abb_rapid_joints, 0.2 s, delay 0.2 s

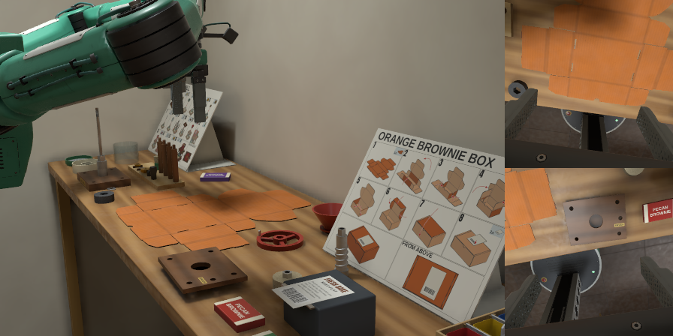R joints 115 61 -92 127 -68 99 -113, 426 -262 341, 0 0 -100, 0 -100 0, 110. L joints 109 38 -91 105 -72 97 -112, 541 151 346, 0 0 -100, 0 -100 0, 110. Torso joints 719. Base. Camera 19 -1369 521, 43 87 -24, 89 -45 -3
T_ROB_R: MoveAbsJ [115.4,61.4,-92.4,126.7,-68.3,98.5,-113.3], vmax, fine, tool0;
T_ROB_R: g_MoveTo 110.0;
T_ROB_L: MoveAbsJ [109.2,38.0,-90.6,104.8,-72.5,96.8,-112.2], vmax, fine, tool0;
T_ROB_L: g_MoveTo 110.0;
Set_torso [718.7];
Set_base [0.0,0.0,0.0];

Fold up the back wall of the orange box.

T_ROB_R: MoveAbsJ [115.4,61.6,-92.3,126.7,-68.3,98.5,-113.5], vmax, fine, tool0;
T_ROB_L: MoveAbsJ [109.3,37.9,-90.6,104.8,-72.5,96.9,-112.1], vmax, fine, tool0;
Set_base [17.5,61.3,1.0];
